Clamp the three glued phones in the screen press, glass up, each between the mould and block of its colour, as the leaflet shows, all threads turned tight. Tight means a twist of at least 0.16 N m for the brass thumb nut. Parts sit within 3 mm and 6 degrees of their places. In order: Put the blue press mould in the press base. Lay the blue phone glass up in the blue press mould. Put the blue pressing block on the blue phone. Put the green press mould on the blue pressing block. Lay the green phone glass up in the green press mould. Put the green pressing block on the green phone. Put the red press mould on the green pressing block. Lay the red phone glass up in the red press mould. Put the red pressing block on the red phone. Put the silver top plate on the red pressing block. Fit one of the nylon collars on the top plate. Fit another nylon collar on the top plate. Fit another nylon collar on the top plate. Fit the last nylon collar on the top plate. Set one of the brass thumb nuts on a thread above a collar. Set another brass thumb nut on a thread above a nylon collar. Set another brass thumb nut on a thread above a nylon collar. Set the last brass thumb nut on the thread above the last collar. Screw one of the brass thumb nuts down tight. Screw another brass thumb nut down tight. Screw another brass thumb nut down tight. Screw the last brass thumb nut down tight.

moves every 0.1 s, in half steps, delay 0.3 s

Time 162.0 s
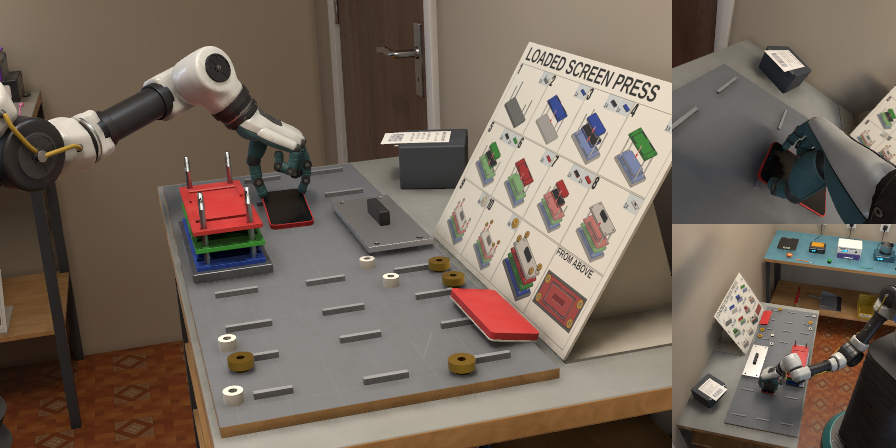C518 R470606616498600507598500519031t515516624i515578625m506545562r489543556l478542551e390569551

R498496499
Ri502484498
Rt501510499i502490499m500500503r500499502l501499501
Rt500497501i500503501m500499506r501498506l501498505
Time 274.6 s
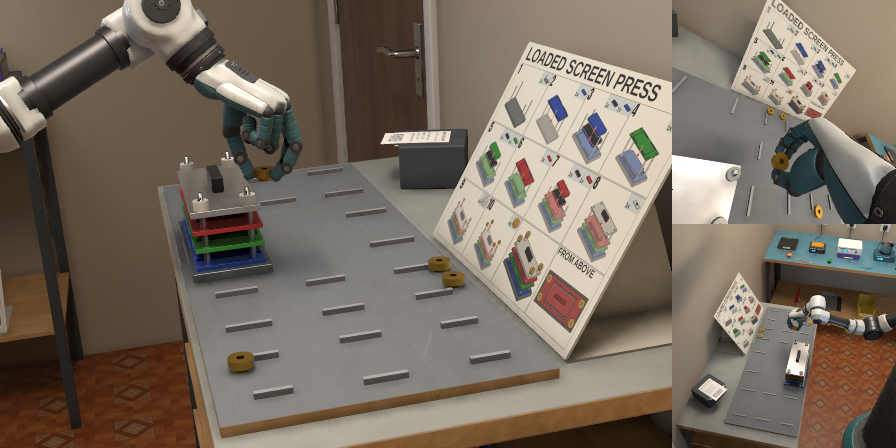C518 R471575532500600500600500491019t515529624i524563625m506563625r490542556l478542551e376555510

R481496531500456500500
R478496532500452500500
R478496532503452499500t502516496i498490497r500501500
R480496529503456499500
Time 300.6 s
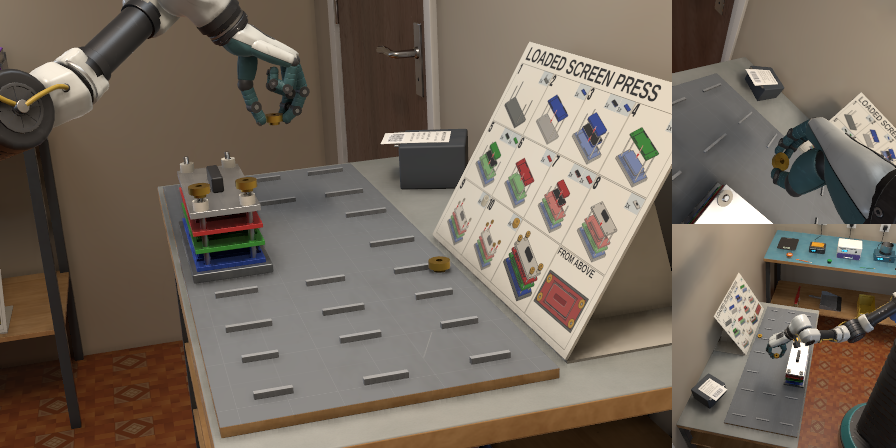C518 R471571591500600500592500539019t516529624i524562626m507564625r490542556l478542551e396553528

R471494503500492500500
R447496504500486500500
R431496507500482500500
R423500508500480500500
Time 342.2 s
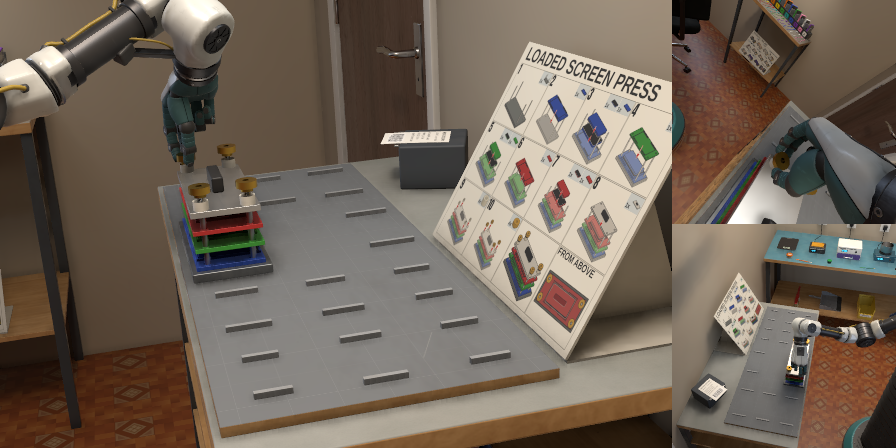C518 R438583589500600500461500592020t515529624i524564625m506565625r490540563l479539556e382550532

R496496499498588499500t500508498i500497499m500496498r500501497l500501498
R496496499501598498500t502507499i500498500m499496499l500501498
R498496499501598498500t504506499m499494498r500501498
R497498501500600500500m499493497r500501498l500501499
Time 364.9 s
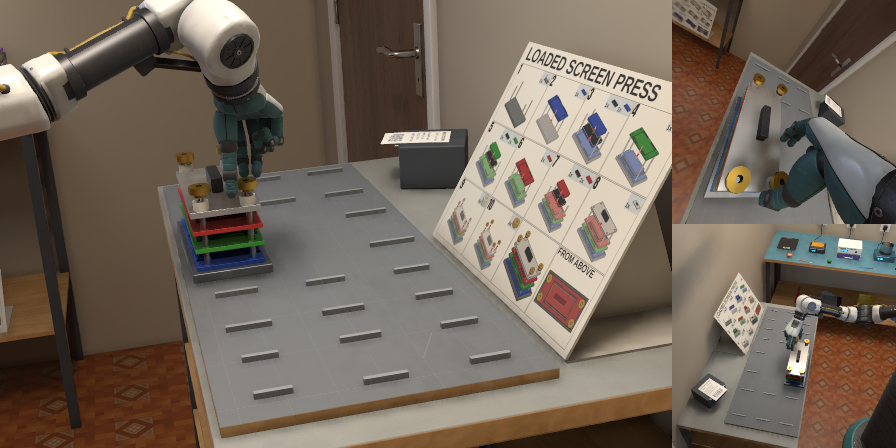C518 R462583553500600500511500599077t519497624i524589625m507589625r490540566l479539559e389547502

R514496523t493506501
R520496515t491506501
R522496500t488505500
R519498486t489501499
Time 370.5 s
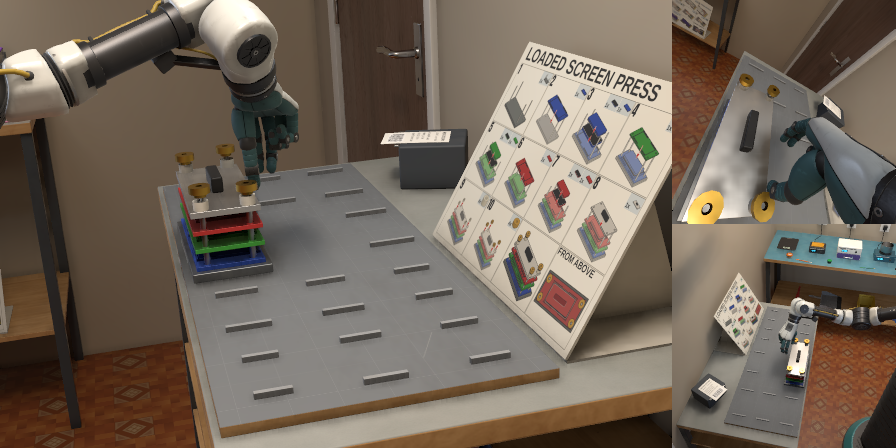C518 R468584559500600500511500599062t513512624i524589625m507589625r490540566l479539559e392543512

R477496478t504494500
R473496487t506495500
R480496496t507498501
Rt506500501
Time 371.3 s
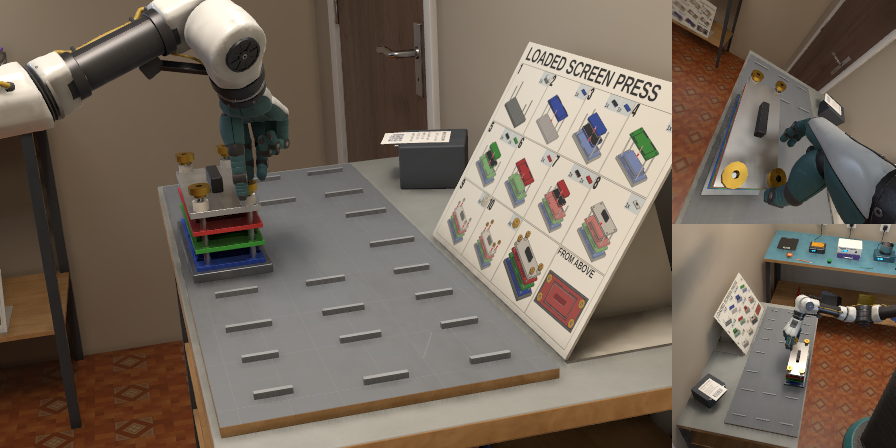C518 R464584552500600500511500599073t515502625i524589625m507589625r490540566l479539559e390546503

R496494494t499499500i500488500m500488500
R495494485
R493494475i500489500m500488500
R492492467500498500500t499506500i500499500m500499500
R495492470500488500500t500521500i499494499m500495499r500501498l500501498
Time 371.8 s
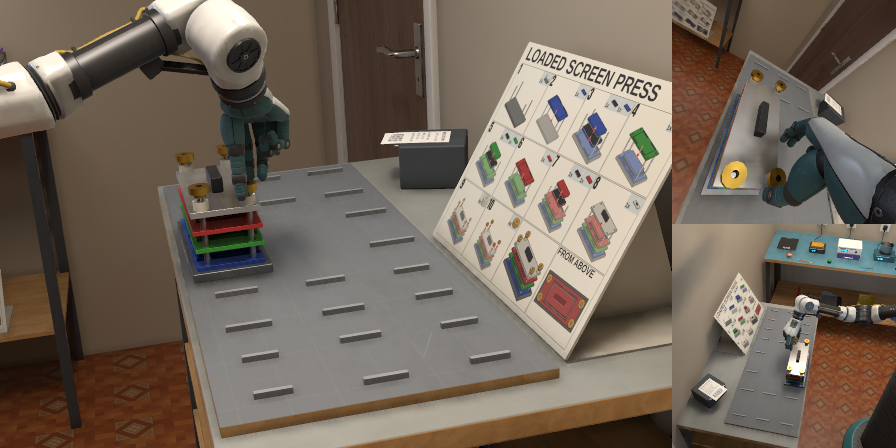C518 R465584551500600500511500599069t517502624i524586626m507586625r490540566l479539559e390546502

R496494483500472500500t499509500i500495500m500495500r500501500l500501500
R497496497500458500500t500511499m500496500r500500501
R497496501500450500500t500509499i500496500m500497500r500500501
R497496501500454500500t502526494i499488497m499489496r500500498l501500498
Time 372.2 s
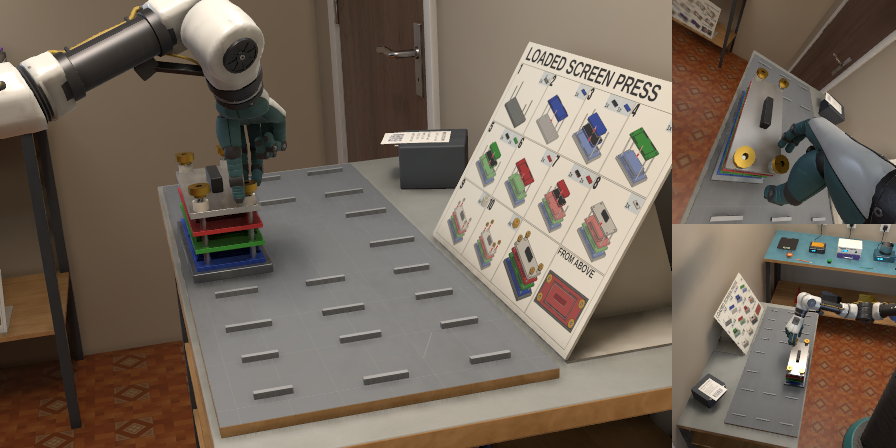C518 R464583545500600500508500600052t515509625i523576625m507576625r490540565l478539559e390545497

R497496503500468500500t500503500i500501500m500500501r500499500l501499500
R496494500498482499500r500500501
R494494500t499492502i501506501
Rt499497501i500502500
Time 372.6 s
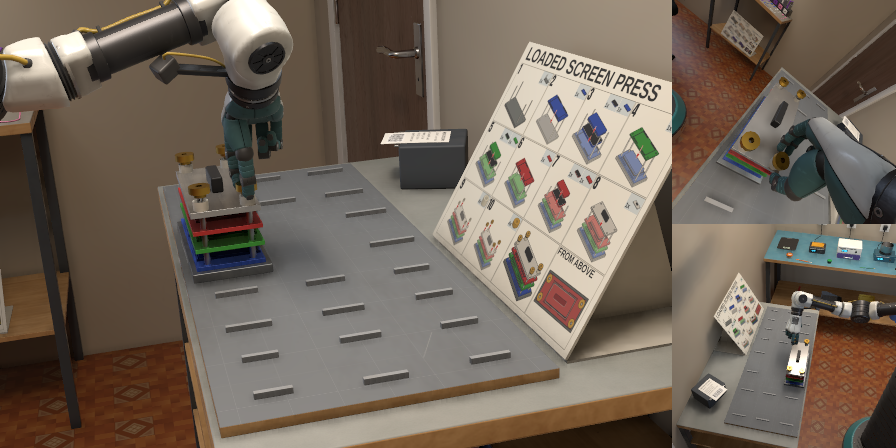C518 R464583545500600500476500597026t516527623i523567625m506568624r490541565l479540559e395537508

hold
Ri500499500
hold
hold
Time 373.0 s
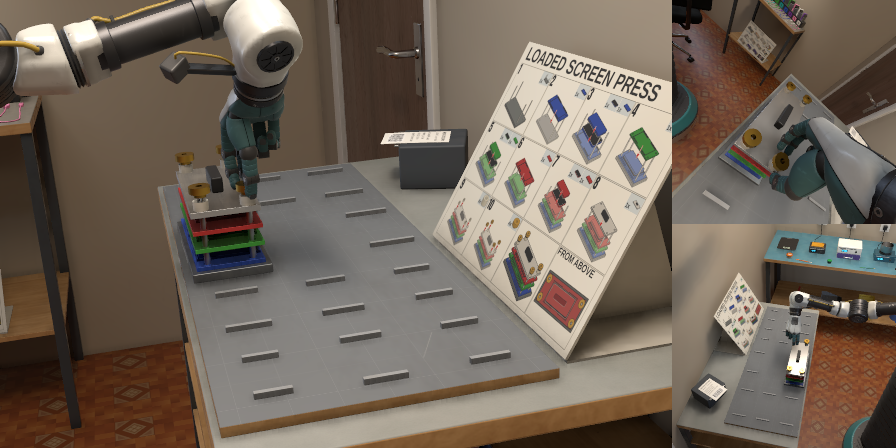C518 R464583545500600500468500595035t515522625i524572625m506571626r490540566l479539559e397534511

hold
Rt500506500i500495500m500494500
hold
Rt500506500i500495500m500494499
Rt500503499i500499500
Rt501507498i500497499m500496498r500500498l500501499
Rr500500497l500500497
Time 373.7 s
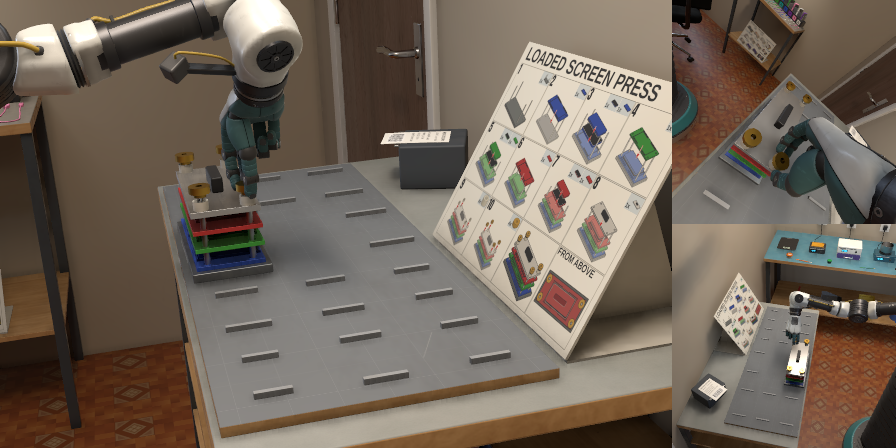C518 R464583545500600500468500595025t515527625i524567625m506566626r490540566l479539559e397534511

Rt500505499r500500497
Rt500506499r500500497l501500497
R496494499500512500500t501507498i499496499m500496499r500500497
R496494499500536500500t501508498r500500497l501501498
R494494498500554500500t501509498i499495499m499494498r500500497l500500498
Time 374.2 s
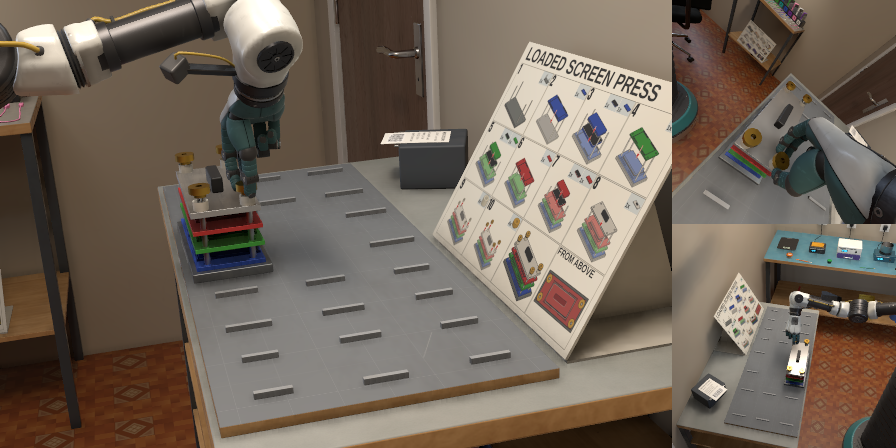C518 R464583545500600500468500595022t515529624i524566625m507565625r490540563l479539557e397534511

R494496498501560498500t501509498l500500498
R494496498501572498500t502510498i499494499m500493498r500501497l500501498
R494496500500582500500t502511497i499493498
R496496500500588500500t502510497l500501499
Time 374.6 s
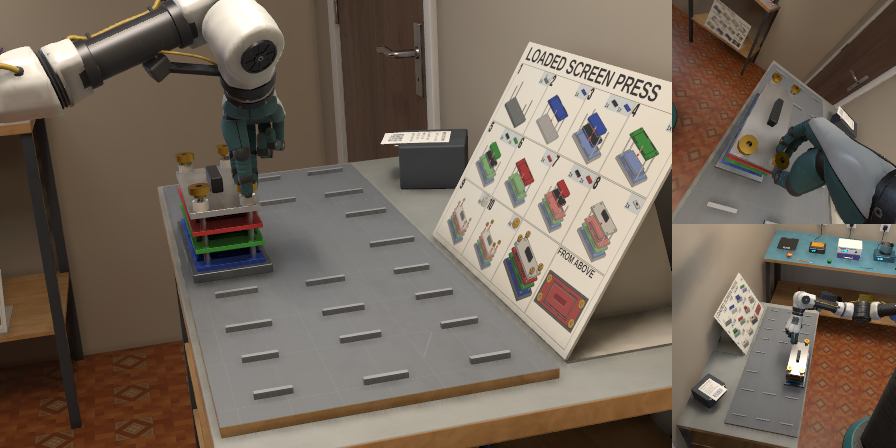C518 R464583545500600499495501600021t514530624i524566625m506565625r490540559l479539554e393541503

R496496500500590500500t502507498i499495499m500494498r499501499l500501499
R496496500501594498500t502506498i499496499m499495498
R496496500501600498500t502506499r500501499l500501499
R496496500500602500500t502505499r500501499
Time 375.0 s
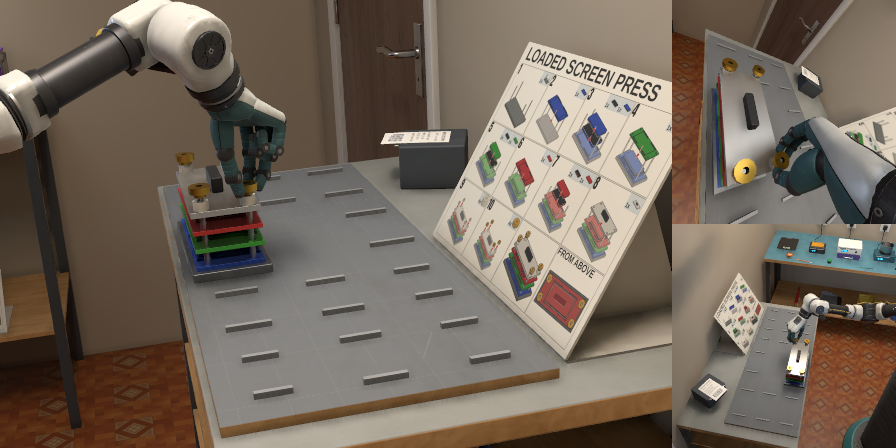C518 R464583545500600499552501585020t514530624i524565625m507565625r490541557l479541552e384550489

R497496501498604499500t502506498i499494498
R497496501498604499500
R497496501498606499500t501507498i499495499r500501500
R497496501497604501500t501511497i499494498m500494498
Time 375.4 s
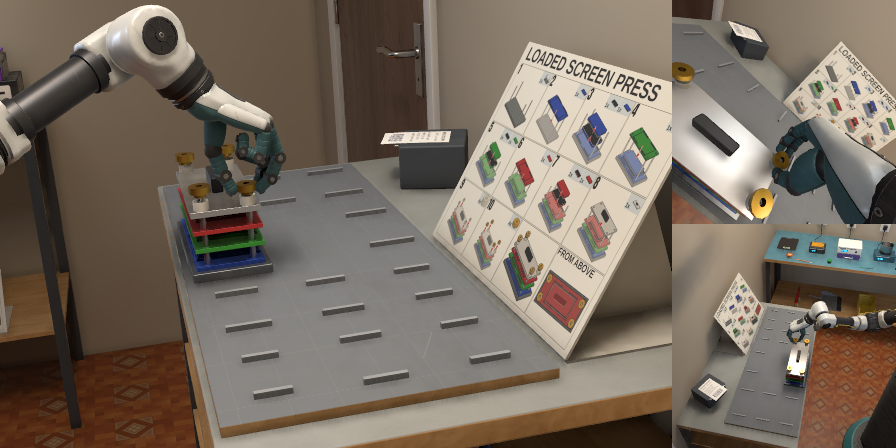C518 R464583545500600501595500530021t515530624i524566625m506565625r490542556l478542551e376559494

R497496501497604501500t501512497i499493498
R497496501497604501500
R497496501498604499500t501513497
R498496499498596499500
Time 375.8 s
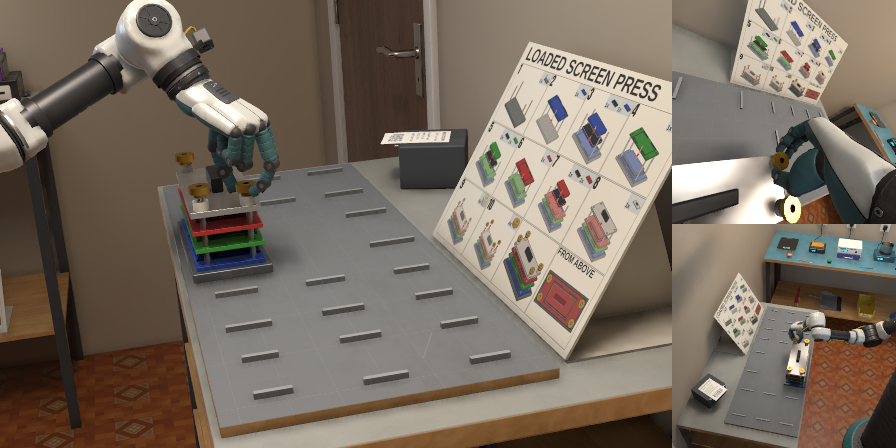C518 R464583545500600501590501456020t515530624i524565625m506564625r490543556l478542551e374562516

R496496499498584499500i499494499
R496496499500574500500t502512497i499495499
R498496499500556500500t502510497i499496499m500496499
R496496499500530500500t502508498m500497499
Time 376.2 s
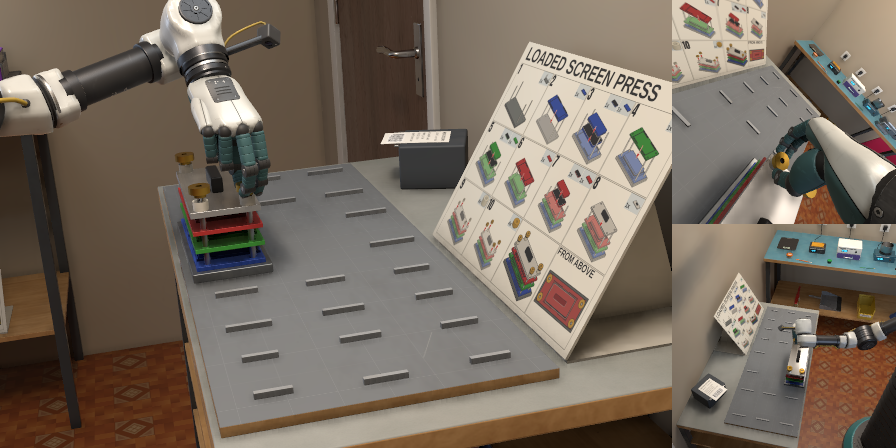C518 R464583545500600500538500408020t514529624i524564625m506563625r490543556l478542551e380551535

Rt502507498i500497499m500498499
hold
hold
Rt501504500i499499500m500499500
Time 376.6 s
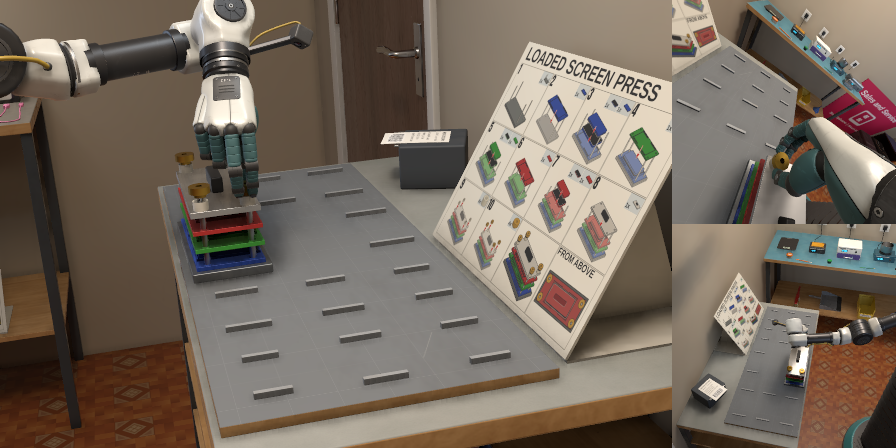C518 R464583545500600500506500400020t514529624i523565625m506564625r490543556l478542551e386538542

Rt500501500i499500500m500499500
Rt500498500i500502500m500502500
Rt500496500i500504500m500504500
Ri500504500m500504500
Ri500502500m500503500
Ri500501500m500503500r500498503l500498504
Rr500499503l500499503
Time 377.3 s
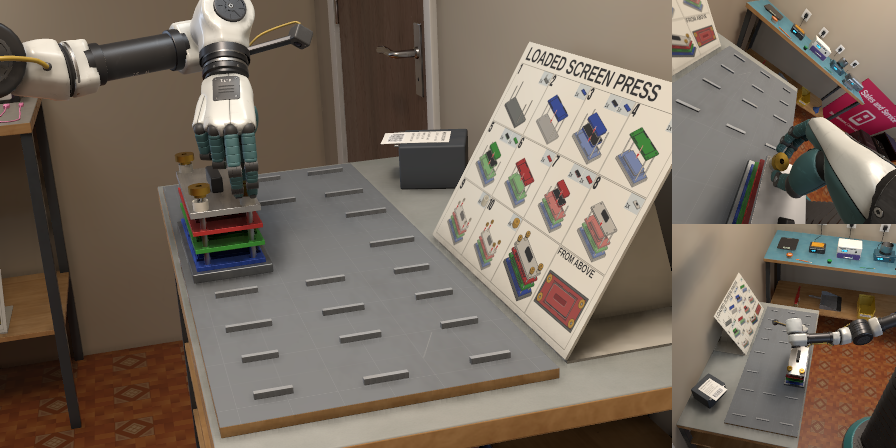C518 R464583545500600500506500400027t514525624i523568625m506567625r490543556l478542551e386538542

Rt501499500i500501500r500498506l501498506
Rr500500504l500500503
R497496501500486500500r500500504l500500503
R496496500500460500500r500500502l500500502
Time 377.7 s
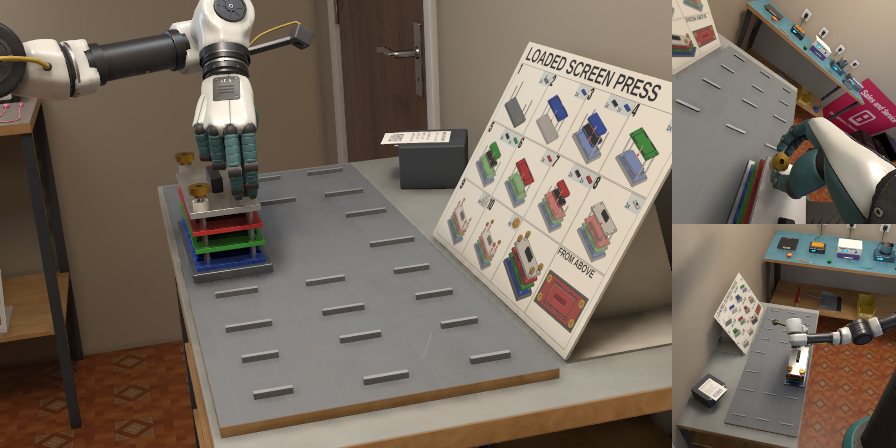C518 R464583545500600500506500400031t514524624i523569625m506570625r490542559l478540554e386538542

R494496500500438500500r500500502
R494496498500424500500
R496496499500410500500r500499501l501500501
R496496499500400500500r500499501
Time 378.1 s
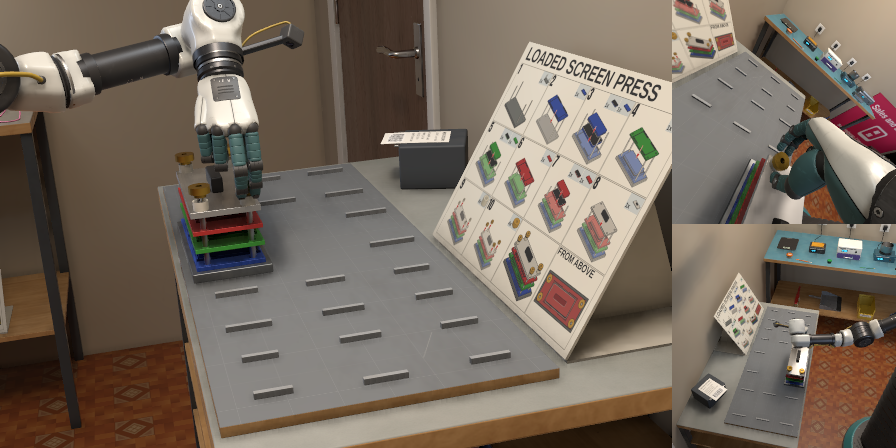C518 R464583545500600500525500403032t515523624i523570625m506570625r490541564l478540558e384543540

R496494499501398498500r500499501
R498496499501398498500
R498496499500396500500l500499501
R497496501500396500500
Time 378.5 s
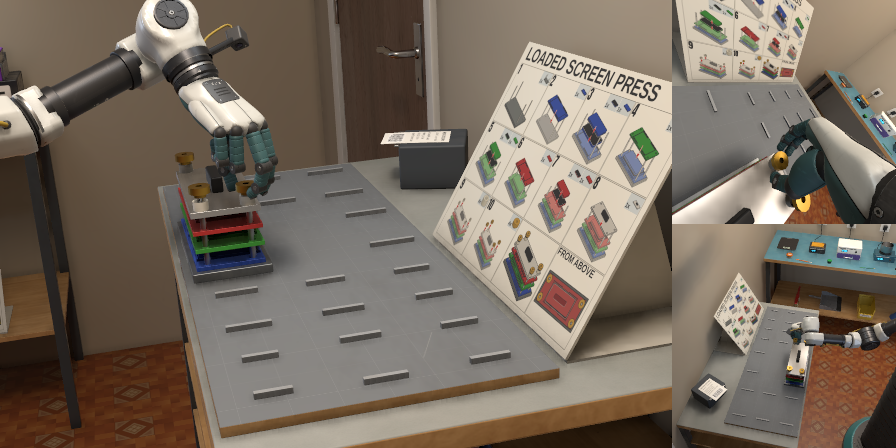C518 R464583545500600500580500440032t515523624i523570625m506570625r490540565l479540559e376558527

R497494501502396501500
R496496500502396501500
R498496499502398501500
R498496499502400501500
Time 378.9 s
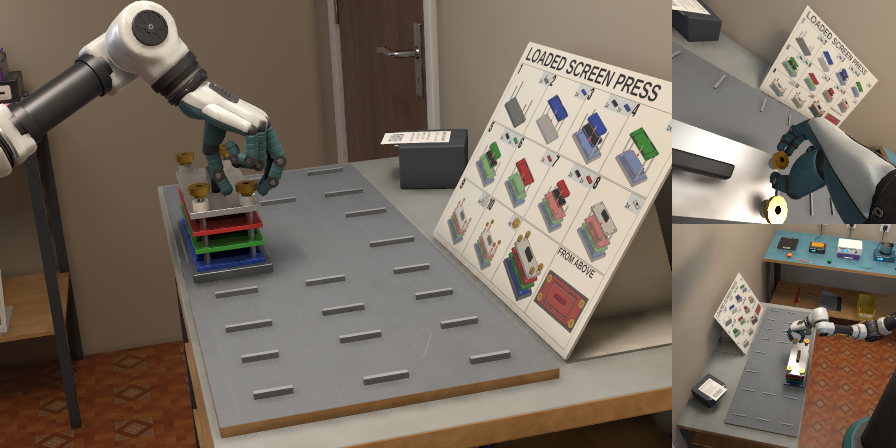C518 R464583545500600499599500511032t515523624i523570625m506570625r490540566l479539560e374563506

R500494500502406501500
R500494500502410501500
R501494498502412501500
R501494498500412500500
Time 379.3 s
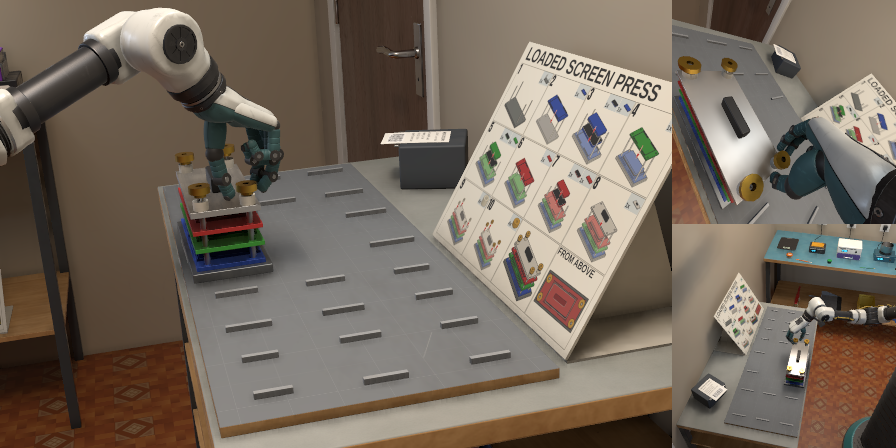C518 R463584545500600499565501576032t515523624i523570625m506570625r490540566l479539560e380554489

R500496500500422500500
R499496504500434500500
R497496501500440500500
R496494500500450500500
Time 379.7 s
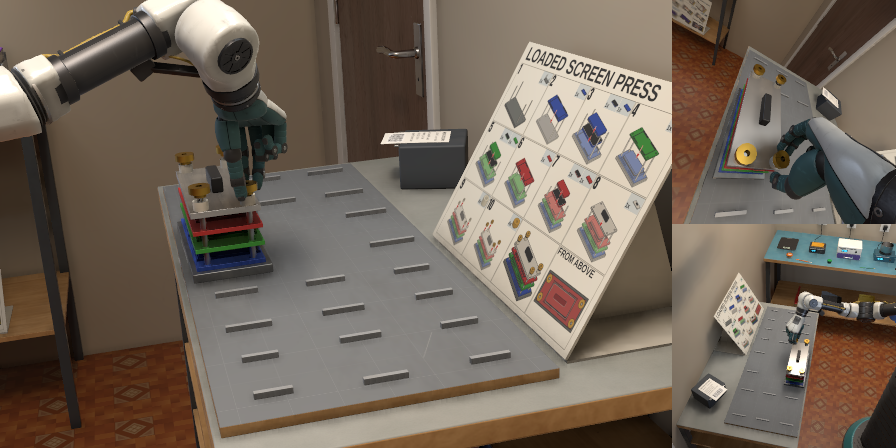C518 R464583544500600499507501600032t515523624i523570625m506570625r490540566l479539560e389546494

R494494500500474500500
R494496500498492499500
hold
hold
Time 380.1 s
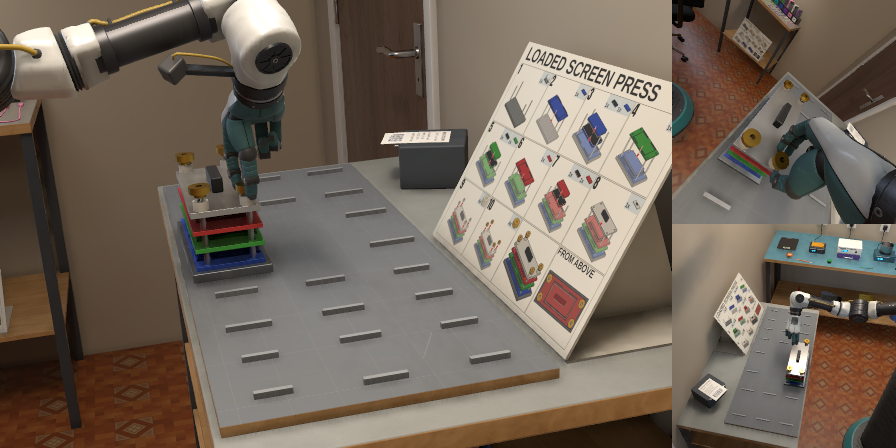C518 R464583545500600500469500595032t515523624i523570625m506570625r490540566l479539560e396535510

R496496499t500505500i500496500m500495500
hold
Rt500505500i500496500m500495500
Rt500501500i500501500m500499500
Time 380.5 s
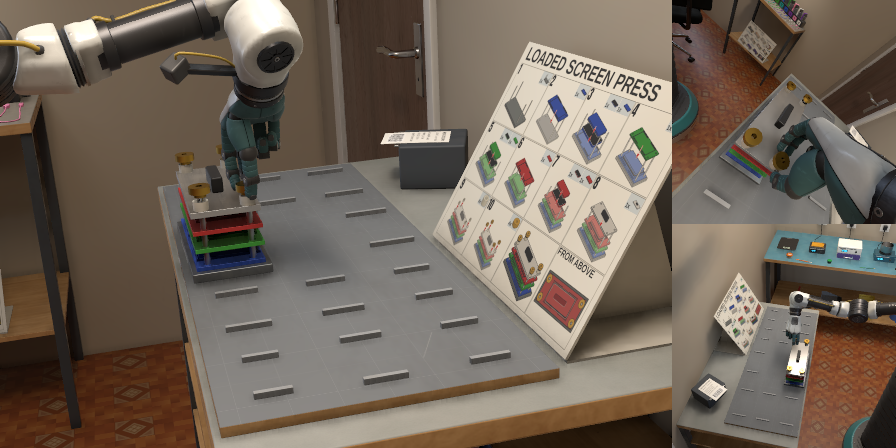C518 R464583545500600500468500595032t515524624i523570625m506570625r490540566l479539560e397534511

Rt500505499i500499500m500498499r500500499l500501498
Rt501510497i499496499m500496498r500500497l501500497
Rt501508498m500496498l501500497
Rt500508498i499495499m500494498r500500497l501501497
R496494500500508500500t500507498r500500497l501500497
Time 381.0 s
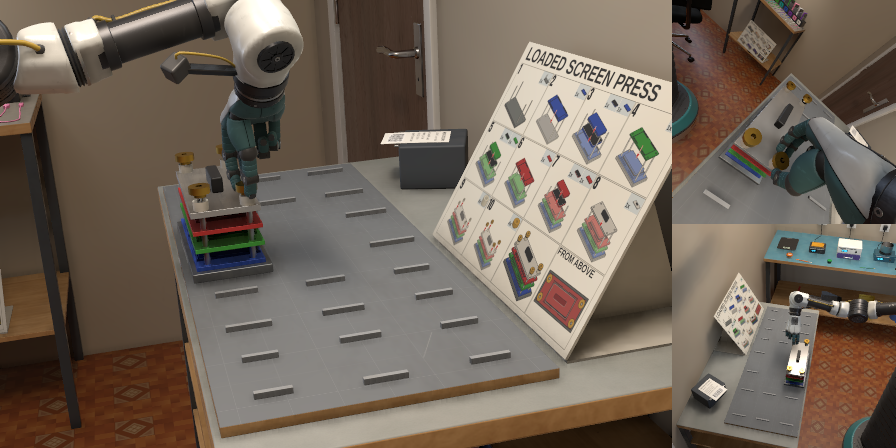C518 R464583545500600499468500595023t515529624i524568625m506566625r490540566l479539559e397534511

R496494499500530500500r500500497l500500498
R494494498501550498500i500495499m500495499r500500497l500500498
R494496498501558498500t501508498r500501497l500500498
R494496498500568500500t502510497i499493498m500494498l500501498
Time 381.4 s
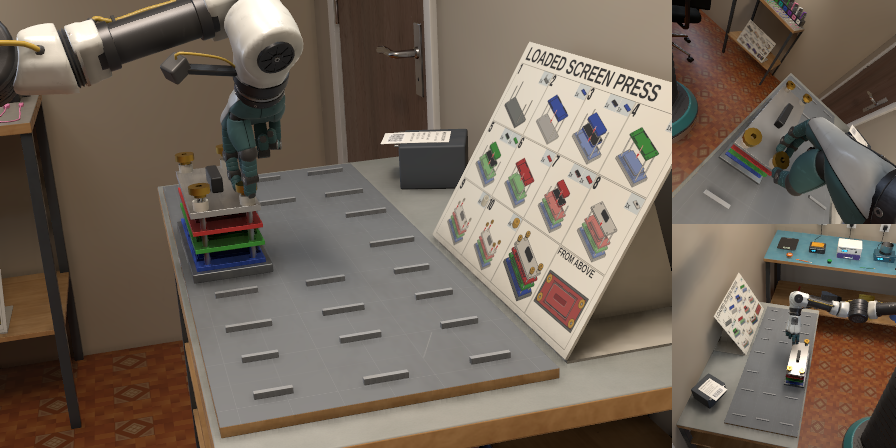C518 R464583545500600499470500595021t515530624i523566625m506565625r490540562l479540555e397534511

R496496500500580500500t502511497m500493497
R495496502500588500500r499501499l500501499
R496494500501590498500t502511497r499501499l500501499
R496496500501592498500
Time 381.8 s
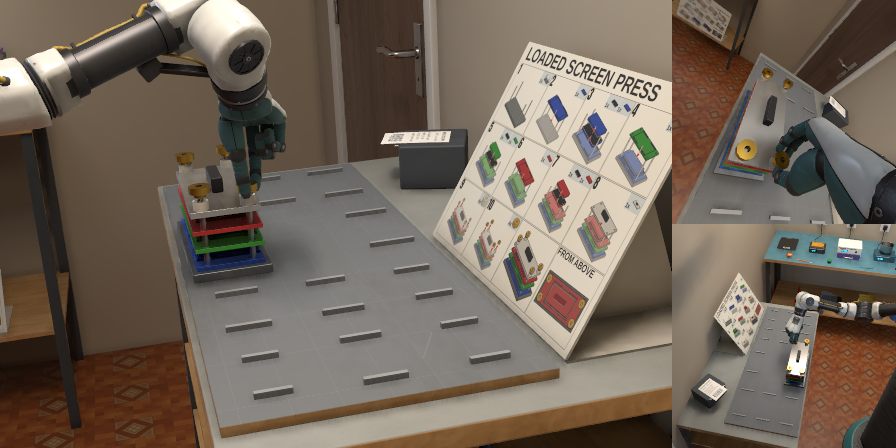C518 R464583545500600499510501599020t514531624i524566625m506566625r491540558l479540553e390545496

R495496502501596498500i499493498r500501499l500501499
R495494502500600500500
R497494501500604500500
R497496501498606499500
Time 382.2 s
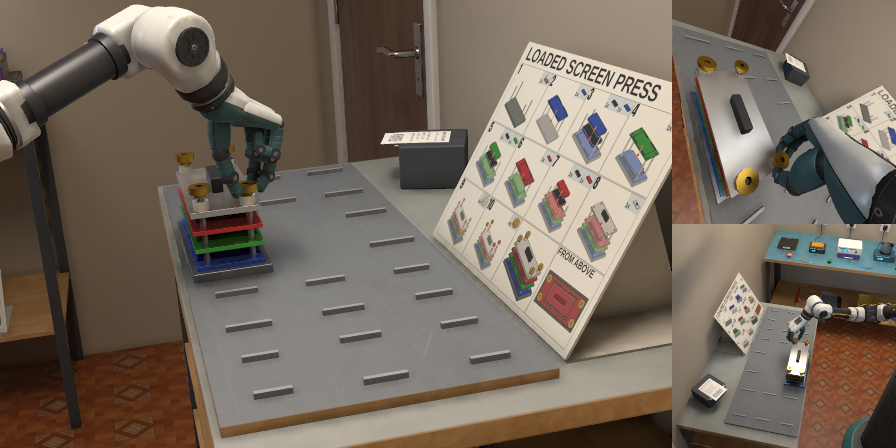C518 R464583545500600500568501573020t515531624i524566625m506565625r490541557l478541552e381553488

R497494501498604499500
R497494501498594499500
R497494501498558499500t505511497m500495499r500501499
hold
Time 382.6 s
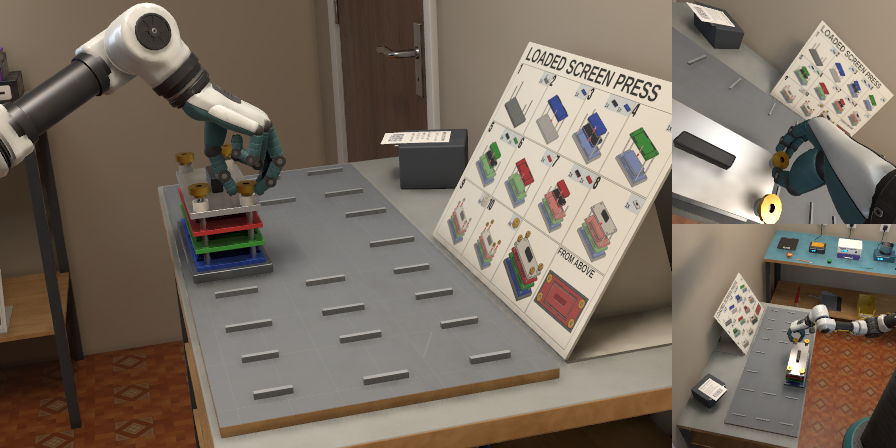C518 R464583545500600500600500508020t515531624i524566625m506564624r490542556l478542551e374562503

Rt508510498i499495499m500495499
Rt509509498m500496498
Rt508509498i498496499
R497496503t507507498m499498499
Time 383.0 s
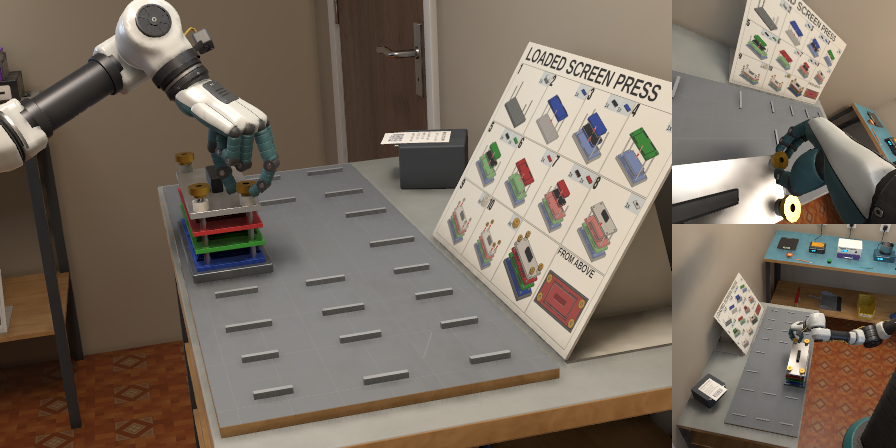C518 R464583545500600500593500464019t511531624i524565625m506564625r490543556l478542551e374562517

R499496504t507506498i499497499
R499496504
Rt508509498i499496499
Rt508512497i499495499m500496499
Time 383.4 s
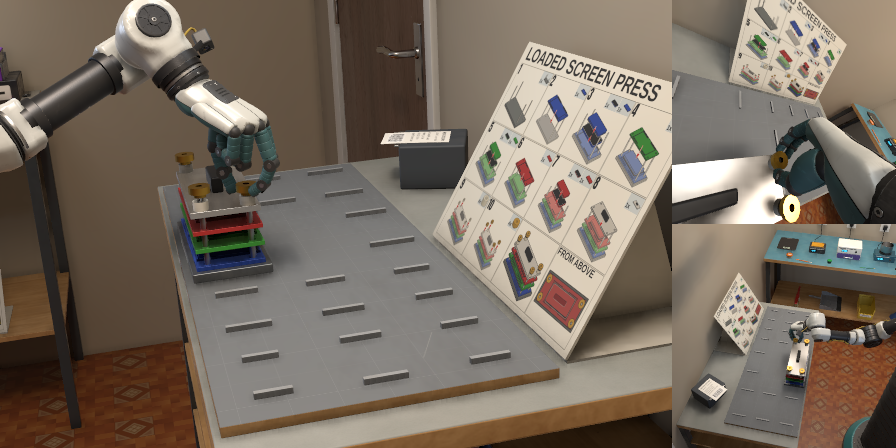C518 R464583545500600500593500464020t513530624i524565625m506564625r490543556l478542551e374562517

Rt509513497i499494499
Rt508512497
Rt504506499i499497499m500498499
Rt500499500i500500499m500501500
Rt500497500i500503500m500503500
Rt501496500i500504500m500504500
R497496501
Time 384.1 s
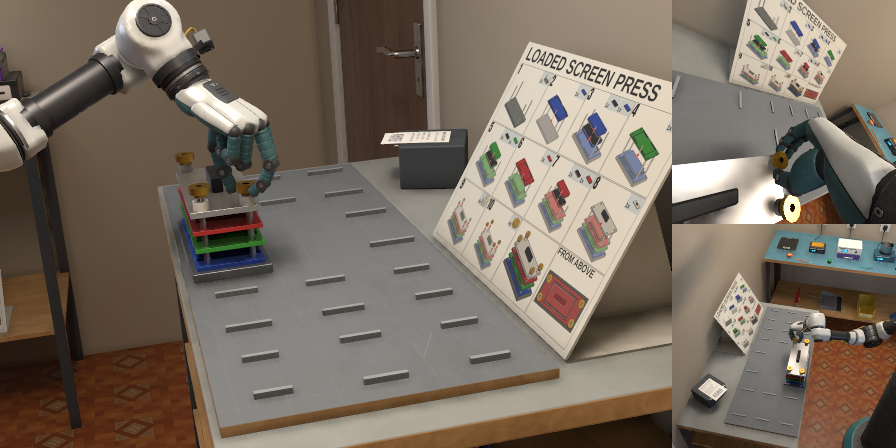C518 R464583545500600500593500464020t513530624i524565625m506565625r490543556l478542551e374562517

Rt501498500i500501500m500502500r500500501
Rt501498500r500499502l500499501
Rt501498500i500501500m500501500r500498506l501498505
Rt501498500r500499504l500499504
Rm501501500r500499507l501499506
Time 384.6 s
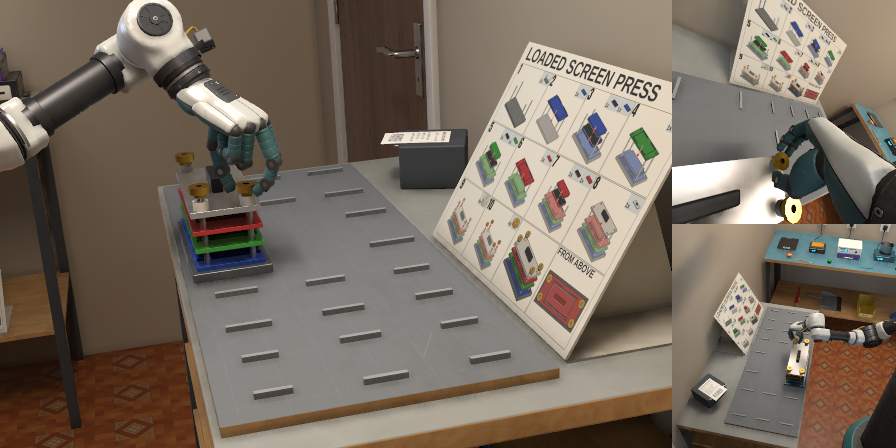C518 R464583546500600500593500464029t513526624i524569625m506569625r490543556l478542551e374562518

R497496501500490500500
R499496504500474500500r500499503l501499503
R499496504500472500500r500500502
R497496503501484498500l500500501
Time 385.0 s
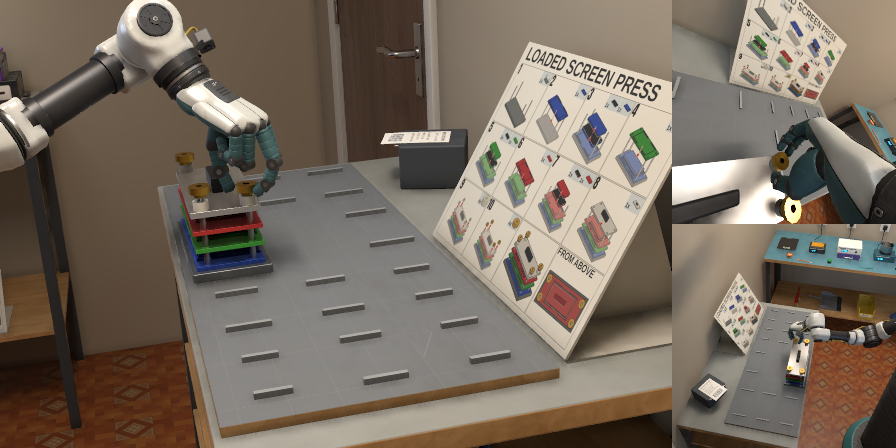C518 R464583545500600500593500464032t514524624i524570625m506570625r490541562l478540556e374562518

hold
hold
Rm500499500
Rt501509500i500491500m500495500
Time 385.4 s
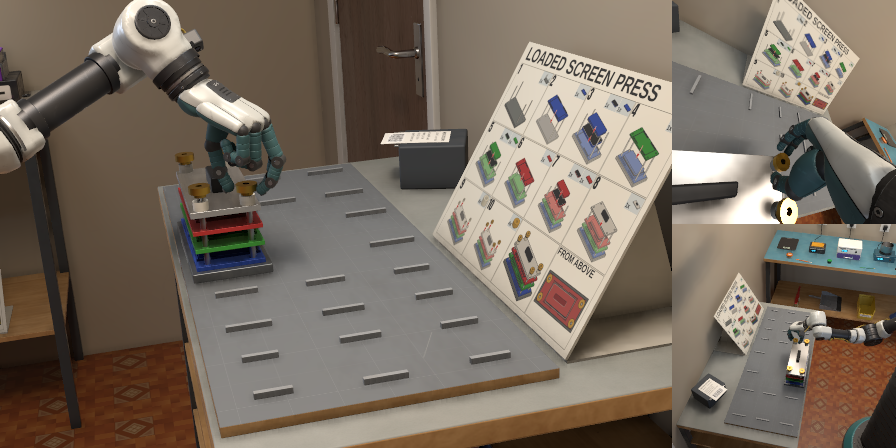C518 R464583546500600500598500479032t514523624i524570625m507570625r490540566l479539559e374563514

hold
Rt500503500i500496500m500495500
Rm500499500
Rt501513496i499494498m499494497r500500498l500500499
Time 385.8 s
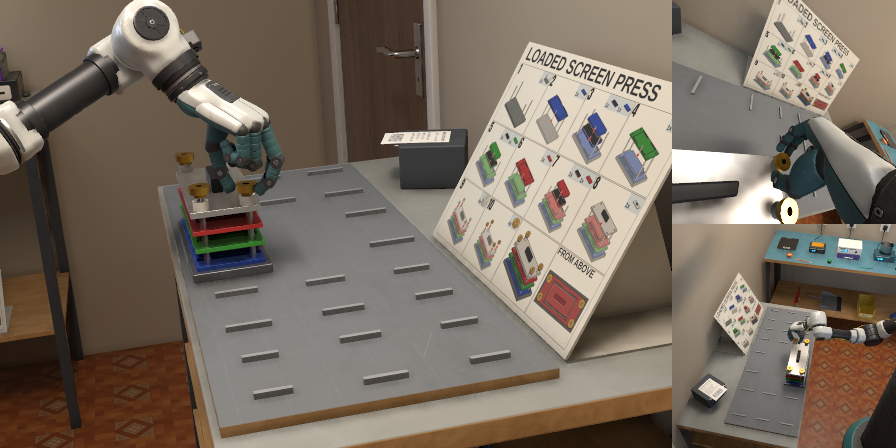C518 R464583546500600500598500479024t515528624i524566625m507567625r490540566l479539560e374563514

Rt503525491i498488496m499489495r500500497l500500497
Rt502522493i498490497l501500497
Ri498490497m500489496r500500497
Rr500500497l501501498
Rl500500498
Rt501521493i499489497r500500497l500500498
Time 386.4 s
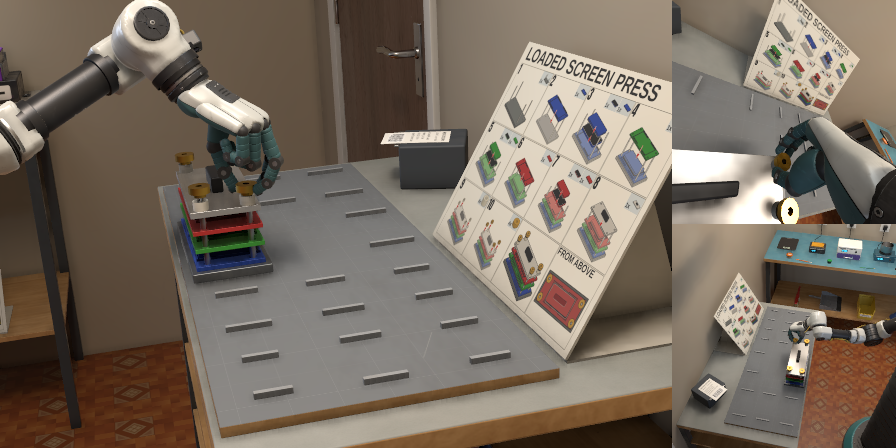C518 R464583546500600500598500479019t516531623i524563625m506566625r490540564l479539557e374563514

Rl500500498
Rt501522492r500500497l500501498
hold
R498496499500514500500
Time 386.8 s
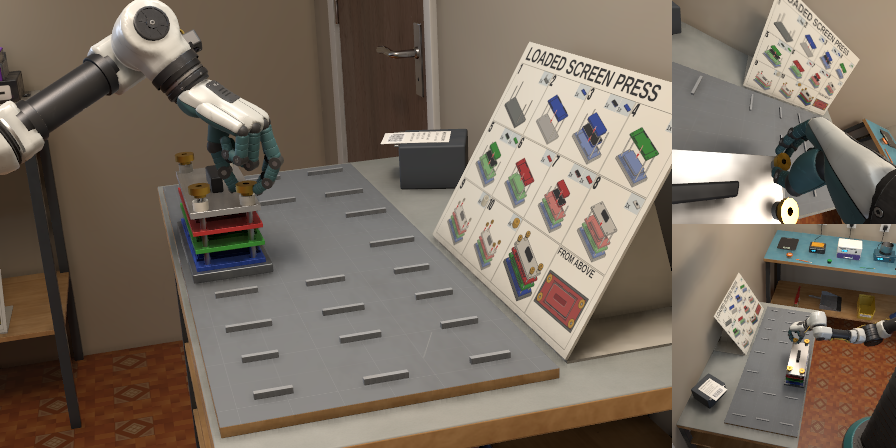C518 R464583546500600500598500479019t516531624i524563625m506565625r491540560l479540554e374563514

R498496499500536500500m499488495r499501499l500501498
R498496499500552500500t501524491i497489496
R498494499500558500500t502526490i497488496m499487495r500501499
R497494497500542500500t505528488i497488495m500485494r500501499
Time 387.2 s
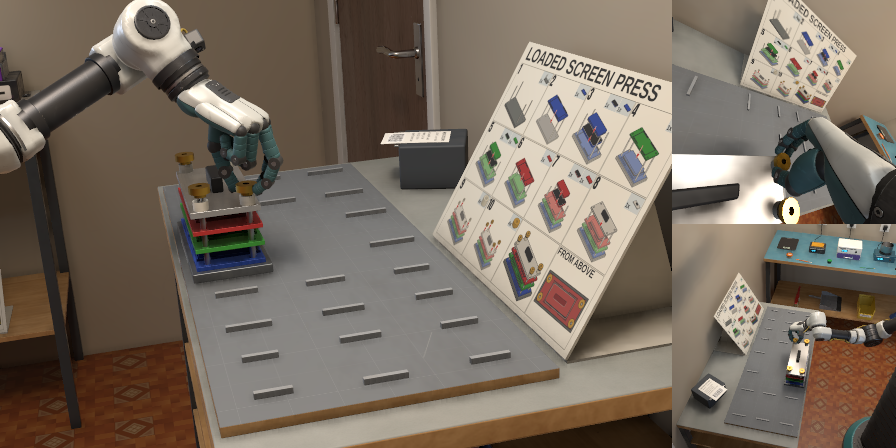C518 R464583546500600500596500472018t515531624i525562625m506565625r491540558l479541552e374563515

R495494496498520499500t508529488i498488495m500483493
Rr500502499
Rt510529488i498489496
hold
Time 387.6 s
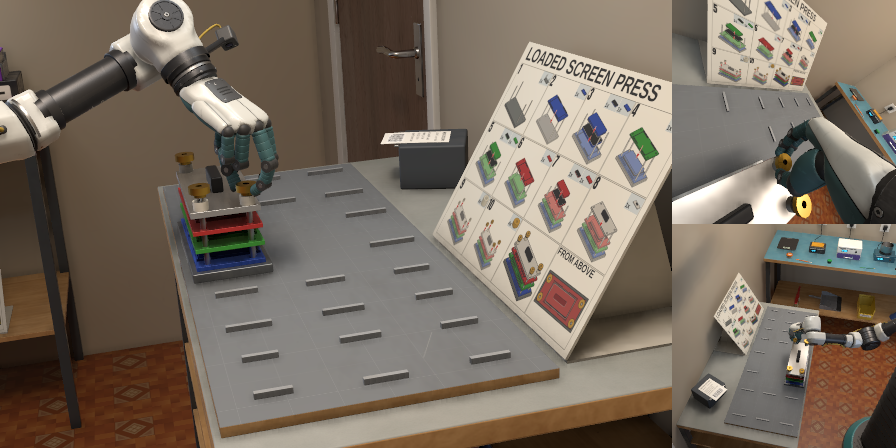C518 R465583547500600500581500442017t510531623i523560624m507566625r490542556l478541551e375560524

R497496497499520502500t510527489i497490496m497484493
R498496495500550500500
R496496494500552500500t509525490i498491497m498485494
hold
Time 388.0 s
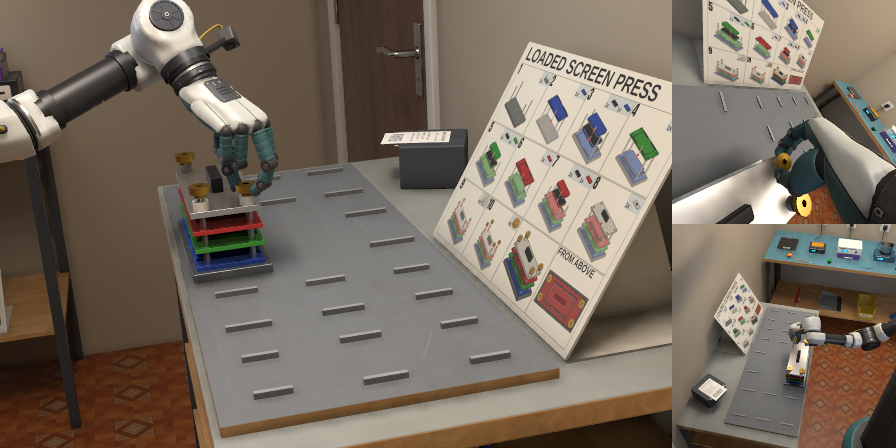C518 R464583546501600500580499440017t511531623i524560624m508566625r490543556l478541551e375560525

R493494495499508502500
hold
hold
R493496495500508500500
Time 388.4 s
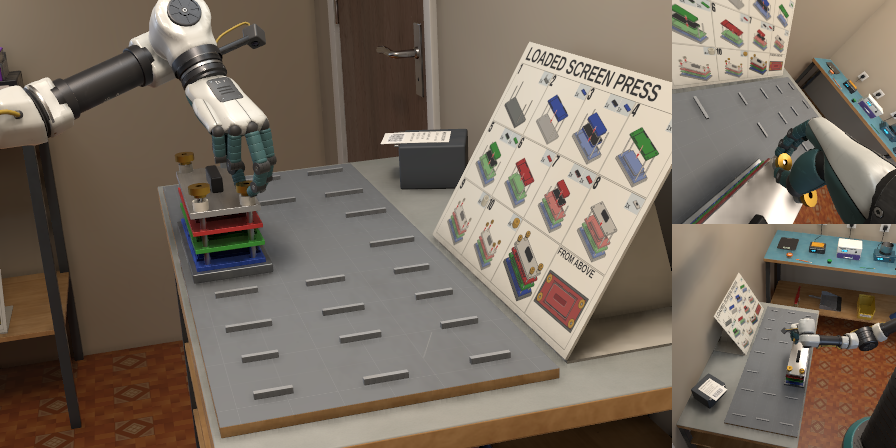C518 R465583547500600500562500422017t512531623i524559624m507566625r490543556l478541551e378555531

R494496493500534500500t510524490i498492497
R494496493500556500500t510524491
R493496495500544500500i498493497
R493496495499520502500
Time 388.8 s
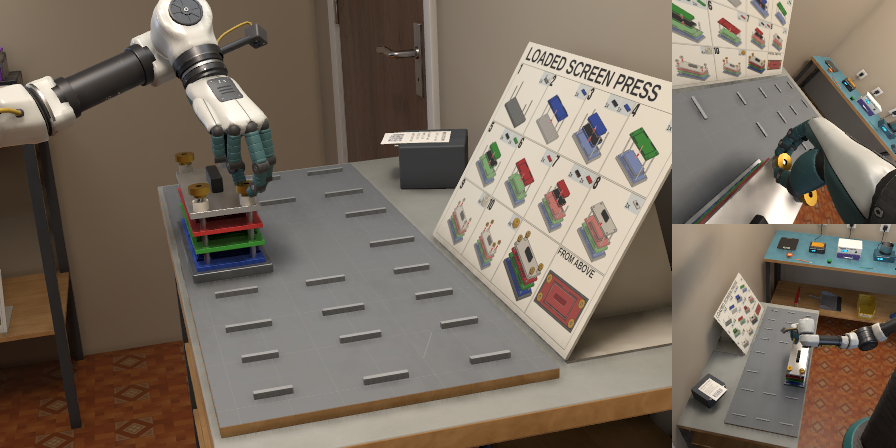C518 R465583546500600500559500419017t512531623i524559624m507567625r490543556l478541551e378554532

Rt511524491m498483493
hold
Rt506519494i499496499m499487495
Rt494502499i501500500m501497499
